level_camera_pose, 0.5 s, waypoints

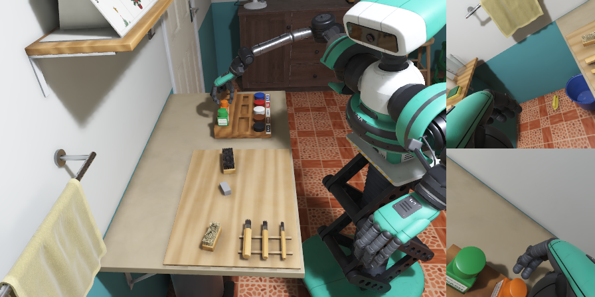R -55 738 1397, -1 100 -4, -99 0 11, 37, tips 15 19 124, 24 72 125, 7 72 125, -10 42 58, -22 40 53. L 273 594 467, 0 100 1, 97 0 24, 85, tips 15 3 125, 21 -97 125, 4 -97 125, -12 -97 122, -28 -98 106. Base. Camera 857, -5 58 81, 100 8 0
R486684599499600496401500511037t500500500i500500500m500500500r500500500l500500500 L568649367500600501597500524085t500500500i500500500m500500500r500500500l500500500 B500500500

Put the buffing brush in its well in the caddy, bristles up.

R487672569500600496401500511038i500501500m500501500r500498508l500499507 Lr500501500
